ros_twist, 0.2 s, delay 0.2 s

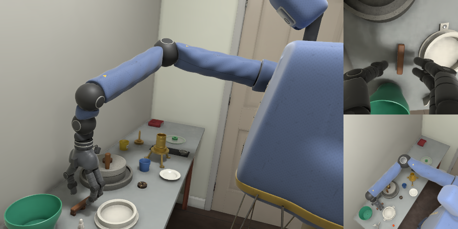R 635 367 63, 0 0 -100, -99 -12 0, 63, tips 0 -44 176, 15 42 178, -15 42 178. Base. Camera 27 869 579, 47 -84 -25, -85 -51 11

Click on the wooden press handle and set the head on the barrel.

twist: {linear: {x: 0.006, y: 0.000, z: -0.042}, angular: {x: 0.00, y: 0.00, z: 0.00}}
gripper: {position: 0.041}
thumb: {thumb_x: 0.000, thumb_y: 0.029, thumb_z: -0.005}
index: {index_x: 0.000, index_y: -0.025, index_z: -0.002}
middle: {middle_x: 0.000, middle_y: -0.025, middle_z: -0.002}
cmd_vel: {linear: {x: 0.000, y: 0.000}, angular: {z: 0.00}}
